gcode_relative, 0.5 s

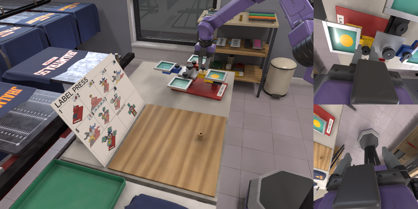R 358 11 389, 0 0 -100, 0 -100 0, 94. L 521 370 132, 0 0 -100, 71 71 0, 25. Base. Camera -416 963 693, 76 -27 -59, -35 -93 -4

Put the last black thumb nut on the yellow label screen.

T2 G91 G1 X0.5 Y-0.6 Z-11.6 A0.0 B0.2 C25.9 S0.4
